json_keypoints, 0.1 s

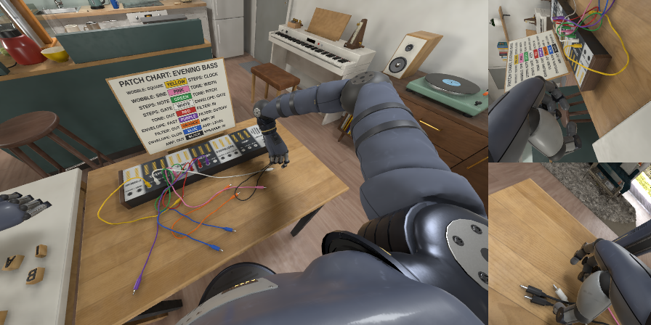R 483 -329 65, 1 -2 -100, -98 -19 -1, 46, tips 14 6 121, 15 88 122, 6 44 74, -10 40 66, -21 39 60. L 506 440 176, 70 12 -70, -18 98 0, 10, tips 17 -29 107, 17 -65 107, 6 -43 74, -10 -40 66, -21 -40 59. Base. Camera 120 -29 607, 58 -24 -78, -38 -93 0
{"right": {"points": [481.8, -327.1, 184.8, 515.5, -323.1, 65.1, 451.1, -335.3, 64.6], "thumb": [13.7, 5.5, 121.2], "index": [14.9, 88.3, 122.2], "middle": [6.0, 43.9, 74.2], "ring": [-9.7, 40.2, 66.0], "little": [-21.1, 38.9, 59.7]}, "left": {"points": [421.6, 424.8, 260.2, 502.8, 454.6, 175.8, 508.3, 424.9, 175.9], "thumb": [17.0, -29.1, 106.6], "index": [17.5, -65.2, 107.5], "middle": [6.1, -43.4, 74.1], "ring": [-10.3, -40.1, 65.9], "little": [-21.3, -39.6, 59.1]}, "base": [0.0, 0.0, 0.000]}

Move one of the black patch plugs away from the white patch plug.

{"right": {"points": [482.7, -316.8, 173.3, 513.0, -339.5, 54.8, 449.9, -355.5, 59.8], "thumb": [15.1, 5.5, 121.2], "index": [15.3, 87.9, 122.6], "middle": [6.0, 43.9, 74.3], "ring": [-9.7, 40.3, 66.1], "little": [-20.9, 38.8, 59.7]}, "left": {"points": [421.6, 425.1, 260.1, 502.9, 455.0, 175.6, 508.3, 425.0, 175.7], "thumb": [17.1, -29.1, 106.6], "index": [17.3, -64.8, 107.3], "middle": [6.1, -43.5, 74.3], "ring": [-10.3, -40.0, 65.8], "little": [-21.3, -39.6, 58.4]}}
